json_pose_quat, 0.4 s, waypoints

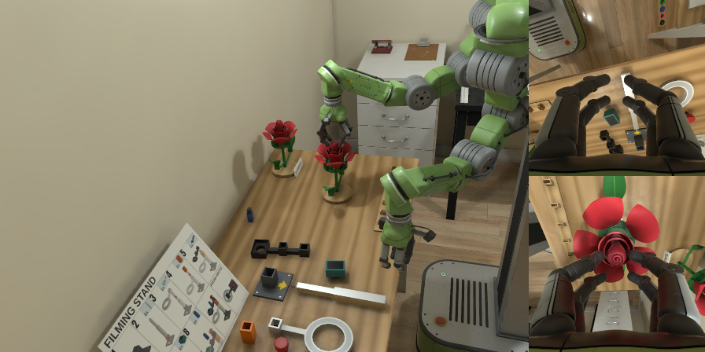R 552 16 230, 0 0 -100, 100 -3 0, 33, tips 19 -25 146, 18 24 147, -18 24 147, -18 -24 146. L 282 496 164, 0 0 -100, 26 97 0, 18, tips 18 17 147, 18 -17 146, -18 -17 147, -18 17 147. Base. Camera 197 1406 1094, 35 -75 -56, -93 -33 -14
{"right": {"position": [0.552, 0.016, 0.230], "rotation": [0.001, -0.717, -0.697, 0.000], "gripper": 0.033, "thumb": [0.019, -0.025, 0.146], "index": [0.018, 0.024, 0.147], "middle": [-0.018, 0.024, 0.147], "ring": [-0.018, -0.024, 0.146]}, "left": {"position": [0.282, 0.496, 0.164], "rotation": [0.000, -0.132, -0.991, 0.002], "gripper": 0.018, "thumb": [0.018, 0.017, 0.147], "index": [0.018, -0.017, 0.146], "middle": [-0.018, -0.017, 0.147], "ring": [-0.018, 0.017, 0.147]}, "base": [0.000, 0.000, 0.000]}

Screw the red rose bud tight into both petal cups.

{"right": {"position": [0.558, -0.003, 0.261], "rotation": [-0.009, -0.729, -0.684, -0.001], "thumb": [0.018, -0.025, 0.146], "middle": [-0.018, 0.024, 0.146]}}
